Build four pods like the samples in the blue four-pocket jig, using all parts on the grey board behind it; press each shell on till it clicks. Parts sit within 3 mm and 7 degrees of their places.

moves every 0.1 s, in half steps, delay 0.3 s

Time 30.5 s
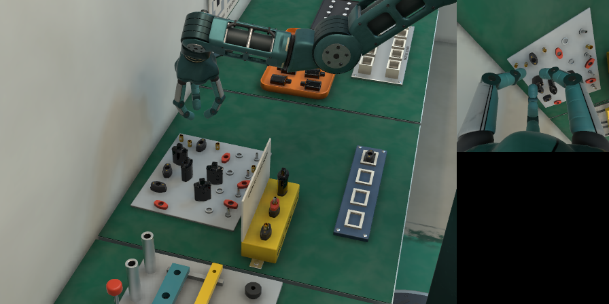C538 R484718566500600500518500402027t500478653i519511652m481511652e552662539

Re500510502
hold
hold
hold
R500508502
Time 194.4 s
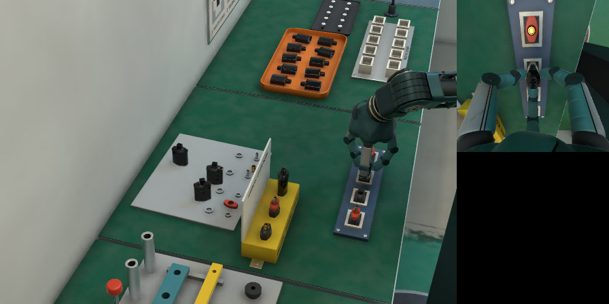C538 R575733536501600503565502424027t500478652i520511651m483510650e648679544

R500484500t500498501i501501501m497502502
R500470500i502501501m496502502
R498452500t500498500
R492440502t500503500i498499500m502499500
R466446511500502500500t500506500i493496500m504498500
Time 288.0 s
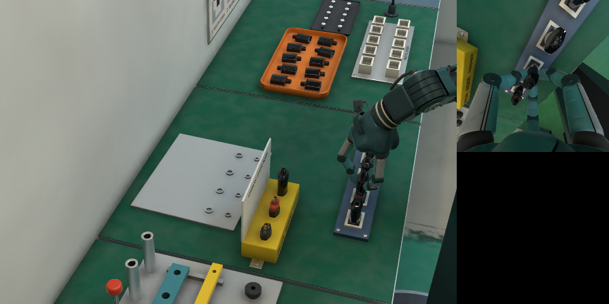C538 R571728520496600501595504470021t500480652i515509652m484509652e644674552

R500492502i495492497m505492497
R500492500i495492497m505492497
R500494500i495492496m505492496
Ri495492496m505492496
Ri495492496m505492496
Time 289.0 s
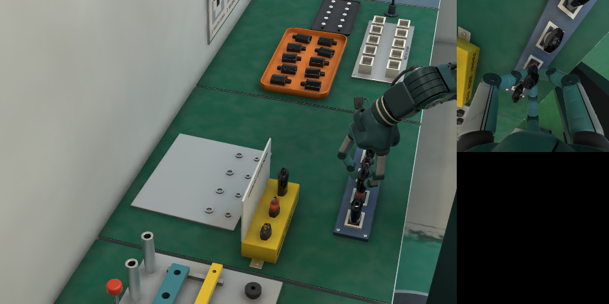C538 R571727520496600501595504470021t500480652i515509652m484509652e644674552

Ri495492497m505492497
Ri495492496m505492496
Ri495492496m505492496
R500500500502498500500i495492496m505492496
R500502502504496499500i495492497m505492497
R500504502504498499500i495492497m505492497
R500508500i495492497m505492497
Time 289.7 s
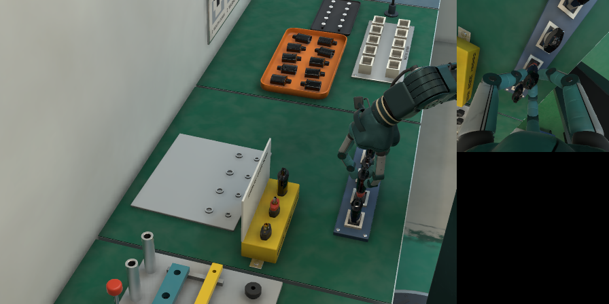C538 R571727520496600501595504470021t500480652i515509652m484509652e644674552

R500508500i495492497m505492497
R500508500i495492497m505492497
R500510500i495492497m505492497
R500510500i495492496m505492496
R500510500i495492496m505492496
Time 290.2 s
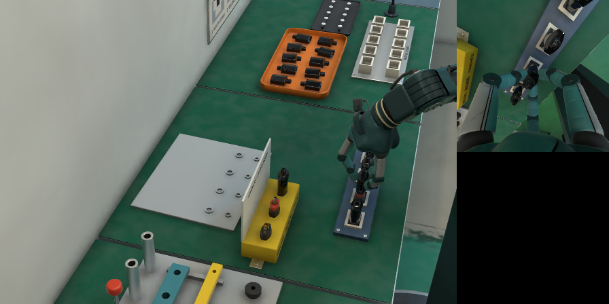C538 R571728521496600503596504471021t500480652i515509652m484509652e643674552

R500510500i495492496m505492496
R500510500i495492497m505492497
R500510500i495492497m505492497
Ri495492497m505492497
Ri495492497m505492497
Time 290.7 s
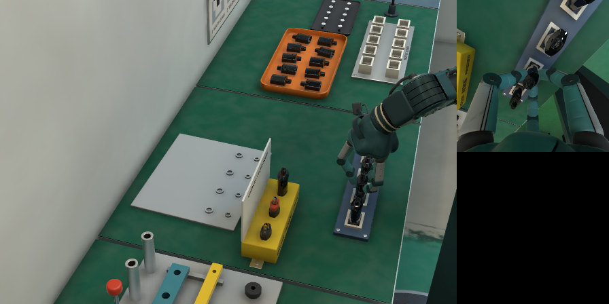C538 R571731520496600503596504471021t500480652i515509652m484509651e643674552

Ri495492497m505492497
Ri495492497m505492497
Rt500513494i495491496m506491496
R500504502t500518491i486486490m513486491
R500506500t500524487i479482485m520482486
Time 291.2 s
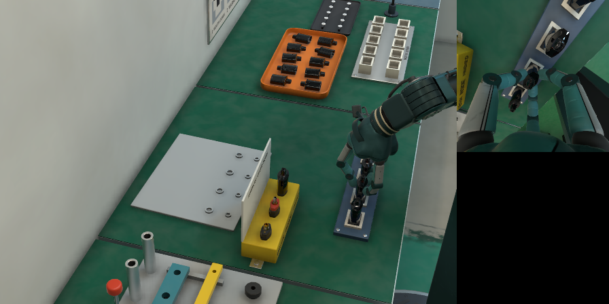C538 R571732520496600503596504471021t500480652i515509652m484509652e643674552

R502508500i480482485m520482486
R502512501i481483486m519483486
R500514502t500522488i481483486m519483487
R500516502i482483487m518483487
Ri482483487m518483487
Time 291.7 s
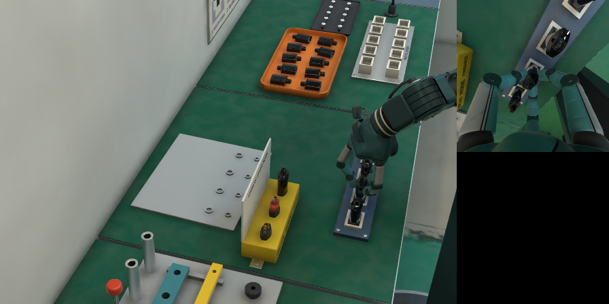C538 R571733520496600503596505471018t500480652i514508651m485509651e643674553

R500516502501500498500t500521490i476486484m523487485
hold
hold
R500508502t500514494i484491491m516491491
R502504501t500503498i496498498m504498498
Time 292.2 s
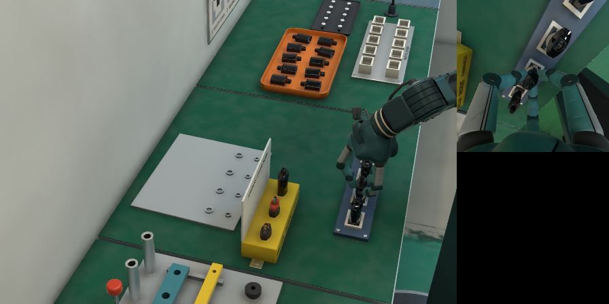C538 R571733520496600504596505471018t500480652i514508651m485508651e643674552

R500502502t500499500i501500500m499500500
Rt500499500i501501500m499501500
R500504502500500500500t500499500i501501500m499501500
Rt500498500i502501500m498501500
Rt500495499i507504500m495503500
Rt500495500i507504501m493504501
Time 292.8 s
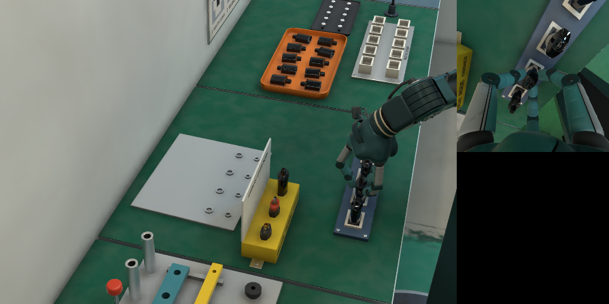C538 R571733520496600504596505471022t500478652i515509651m484509651e643675552

Rt500497500
Rm497502501
R501496498
R500482500
R498466500
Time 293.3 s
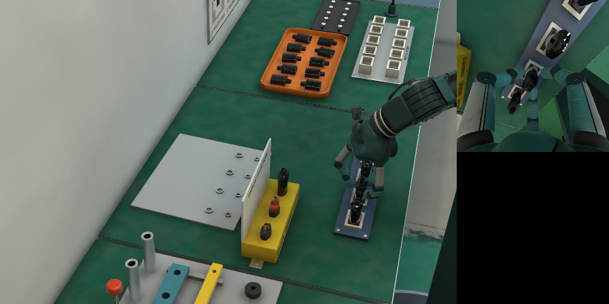C538 R571733521496600504596505471036t500473652i522513652m477513652e643674553

R494444500
R485426498t500497500i504502500m497502500
R464416497497500497500t500491500i509505500m492505500
R443416496497500495500t500486500i513508500m488507500
R435428496497500495500t500483500i515509500m485509500
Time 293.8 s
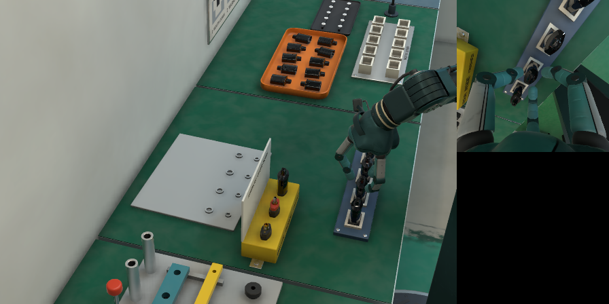C538 R570724521496600504596505471037t500473652i523513652m476514652e642675551

R441442494t500482500i516509500m484509500
R454458497499500496500t500482500i516510500m484509500
R469472500t500486500i513508500m487508500
R485486500
hold
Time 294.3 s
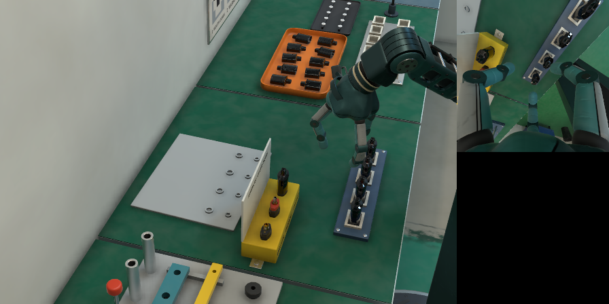C538 R557706519499600501596501471074t500454652i539522652m461523652e628681537

hold
hold
R500502500498500500500
hold
hold
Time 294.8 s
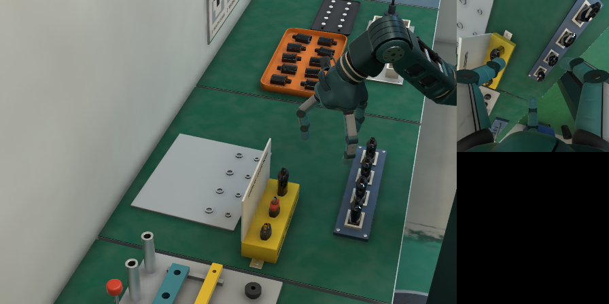C538 R553702519500600501596500471103t500440652i552530652m448530653e621682534

hold
hold
hold
hold
hold
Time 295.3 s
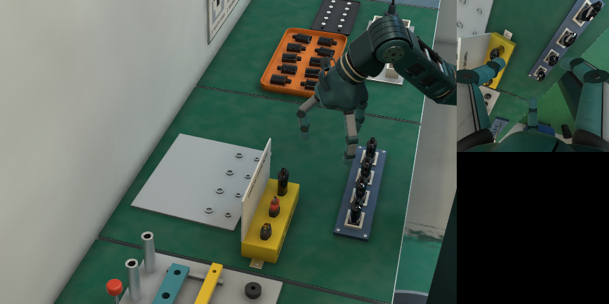C538 R553703519500600500596500471103t500440652i552530652m448530652e621682534

hold
hold
hold
hold
hold
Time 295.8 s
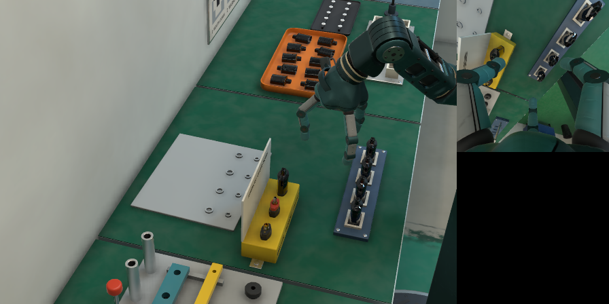C538 R553703519500600500596500471103t500440652i552530652m448530652e621682534

done
